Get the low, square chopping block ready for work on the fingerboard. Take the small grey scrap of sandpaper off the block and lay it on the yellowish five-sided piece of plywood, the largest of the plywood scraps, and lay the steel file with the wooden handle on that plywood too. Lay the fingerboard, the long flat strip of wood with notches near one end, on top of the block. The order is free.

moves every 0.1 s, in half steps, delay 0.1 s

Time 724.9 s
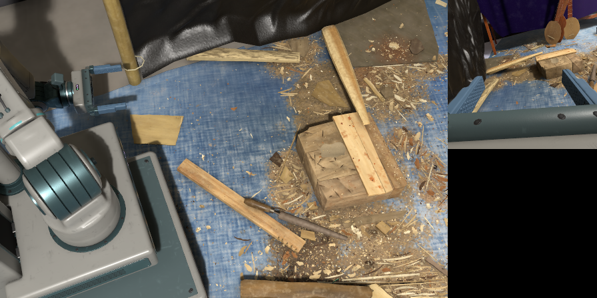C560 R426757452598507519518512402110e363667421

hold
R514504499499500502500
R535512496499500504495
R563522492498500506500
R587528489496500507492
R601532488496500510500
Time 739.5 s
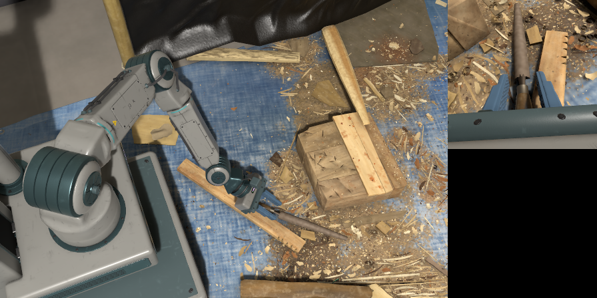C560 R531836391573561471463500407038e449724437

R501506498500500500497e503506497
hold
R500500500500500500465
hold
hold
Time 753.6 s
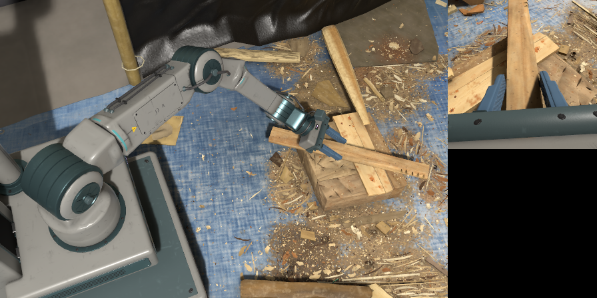C560 R580807427580553472467499406047e479707425

R500550503
R499536502501500498524
R499518502
hold
hold
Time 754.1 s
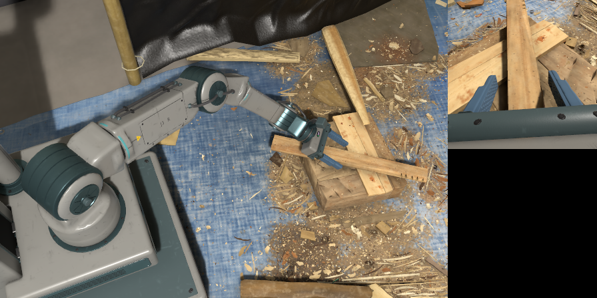C560 R581816428581552472467500406071e481719420

hold
hold
R493482505500500500503
R485460505500500500509
R472436508502500501500
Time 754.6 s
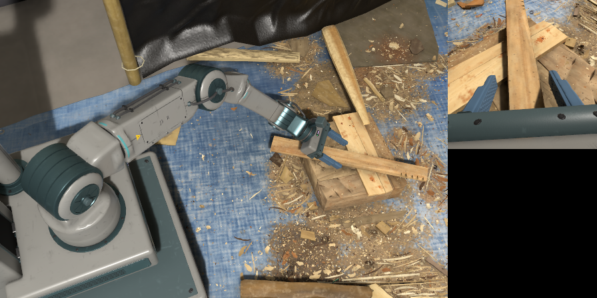C560 R580814428581552472467500405081e481718421

R460426503500500503504
R445420499502500504500
R434426493500500506504
R431436490500500506500
R435446489500500506500
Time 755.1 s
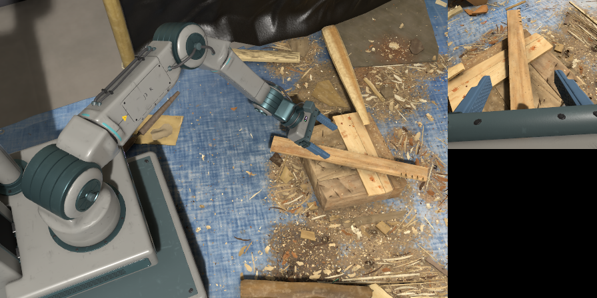C560 R566794428579555473468500405088e468691433

R448460492
R466472494500502503500
R483488495
hold
R500500500
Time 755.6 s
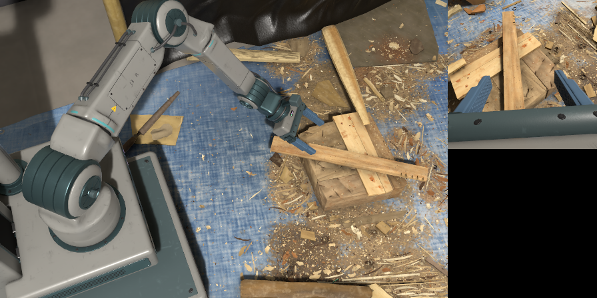C560 R558788426578557473467500405088e461682435

hold
hold
hold
hold
hold
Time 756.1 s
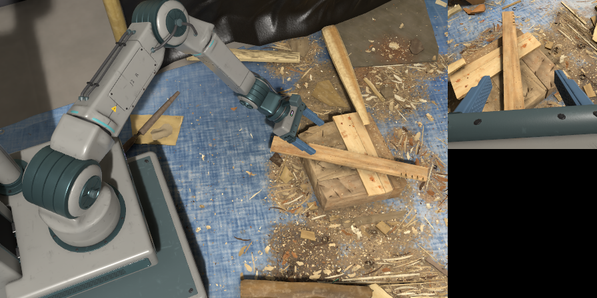C560 R558788426578557473467500406088e462682435

hold
hold
hold
hold
hold
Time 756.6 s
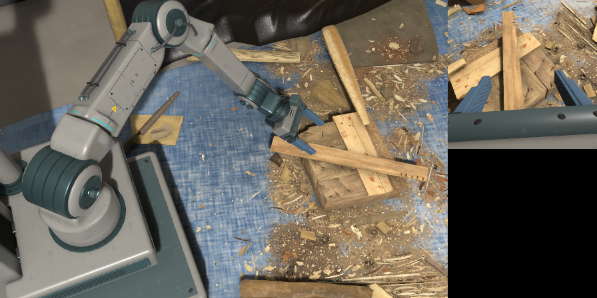C560 R558788426578557473467500406088e462682435

done
